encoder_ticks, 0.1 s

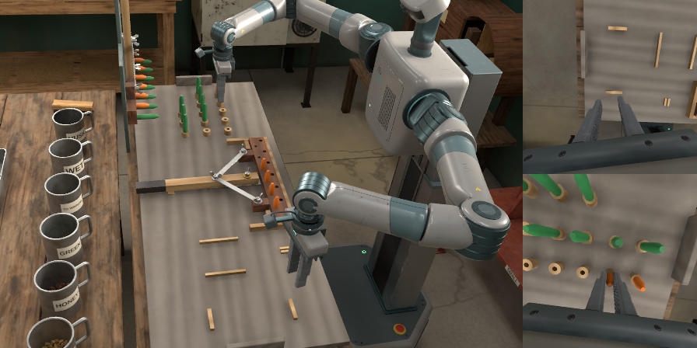R joints 79 69 -86 106 -96 85 -143, 541 -454 55, 0 0 -100, 0 -100 0, 15. L joints 116 75 -112 104 -83 91 -141, 517 513 181, 0 -1 -100, 19 -98 1, 34. Torso joints 742. Base. Camera 861 1321 1204, -21 -74 -64, -97 21 8
2950,2837,1071,3256,960,3017,423,15,3370,2901,773,3237,1108,3086,446,34,742,0,0,2048

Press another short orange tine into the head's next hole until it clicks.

2963,2839,1078,3260,969,3033,424,0,3370,2901,773,3237,1108,3086,446,34,742,0,0,2048
